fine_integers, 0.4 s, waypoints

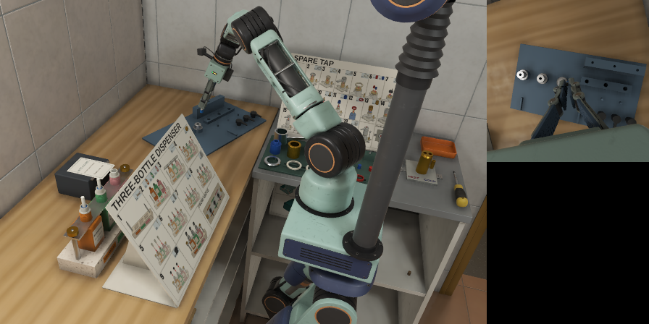R 544 -438 967, 34 2 -94, 8 -100 1, 6. Base. Camera -11 902 1722, 23 -79 -57, -95 -32 7
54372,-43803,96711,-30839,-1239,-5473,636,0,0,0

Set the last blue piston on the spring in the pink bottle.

56466,-29858,99721,-29367,-6782,-5106,0,-1,1,2
